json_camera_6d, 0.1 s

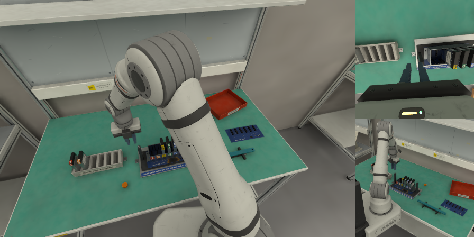R -208 102 746, 2 68 73, 97 -19 15, 19. Base. Camera 775, 0 -68 -73
{"arm": {"position": [-0.208, 0.102, 0.746], "rotation": [-0.240, -0.705, 0.668, 0.971, -0.186, 0.152], "gripper": 0.019}, "base": [0.000, 0.000, 0.000]}

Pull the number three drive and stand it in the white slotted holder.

{"arm": {"position": [-0.156, 0.101, 0.756], "rotation": [-0.240, -0.705, 0.668, 0.971, -0.186, 0.152], "gripper": 0.019}, "base": [0.000, 0.000, 0.000]}
